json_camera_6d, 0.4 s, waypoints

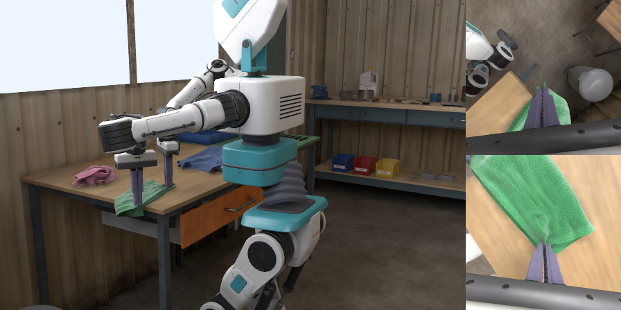R -243 106 1731, 0 98 22, -42 -20 89, 5. L -316 153 1519, 0 98 21, -91 9 -41, 2. Base. Camera 1303, 0 -98 -22
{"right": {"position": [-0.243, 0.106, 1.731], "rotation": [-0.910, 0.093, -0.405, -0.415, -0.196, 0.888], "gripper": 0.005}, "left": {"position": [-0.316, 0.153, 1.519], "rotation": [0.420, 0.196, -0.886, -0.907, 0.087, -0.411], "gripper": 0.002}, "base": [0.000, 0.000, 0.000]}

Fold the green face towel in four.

{"right": {"position": [-0.243, 0.113, 1.735], "rotation": [-0.906, 0.097, -0.412, -0.423, -0.198, 0.884], "gripper": 0.000}, "left": {"position": [-0.317, 0.150, 1.512], "rotation": [0.440, 0.207, -0.874, -0.898, 0.103, -0.428], "gripper": 0.038}, "base": [0.000, 0.000, 0.000]}
